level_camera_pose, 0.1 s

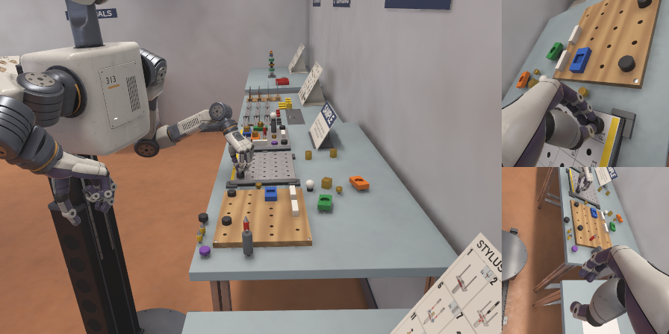R -320 335 621, 0 100 1, 55 -1 84, 39, tips 15 20 124, 24 74 126, 6 74 125, -10 40 66, -22 39 59. L -69 548 1286, 0 100 0, -68 0 73, 2, tips 15 -37 124, 23 -54 125, 6 -55 124, -10 -40 65, -21 -40 58. Base. Camera 589, -2 39 92, 100 5 0
R420584405500600501555499584039t500500500i500500500m500500500r500500500l500500500 L483637572500600500432500573002t500500500i500500500m500500500r500500500l500500500 B500500500

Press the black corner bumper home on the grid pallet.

R420584405500600501555500584040i499500500m500501500 L483640572500600500432500573000t500494498i500502499m501500500r500500498l501500498
